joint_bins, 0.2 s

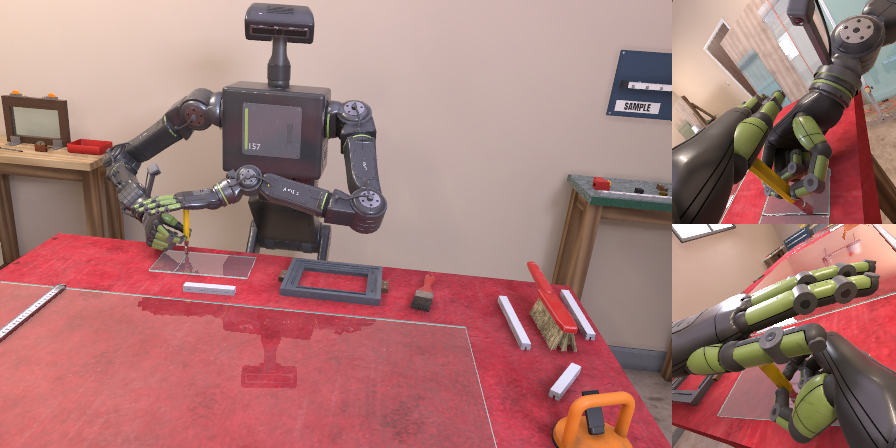R joints -15 55 -11 125 90 -22 28, 369 -142 45, 2 92 -39, 100 -1 3, 3, tips 18 33 106, 19 58 107, 6 45 63, -10 43 56, -22 41 51. L joints 57 15 -80 113 26 -46 37, 370 -180 66, 19 -42 -89, -36 81 -46, 29, tips 55 -104 75, 27 -143 97, 5 -153 102, -18 -145 97, -40 -124 84. Torso joints 350. Base. Camera 1629 316 593, -93 -8 -35, -10 99 7

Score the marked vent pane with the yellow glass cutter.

127 129 129 129 128 128 129 0 128 128 128 128 128 128 128 128 128 128 128 128 128 128 128 133 127 131 132 133 122 129 78 128 128 128 128 128 128 128 128 128 128 128 128 128 128 128 128 128 128 128
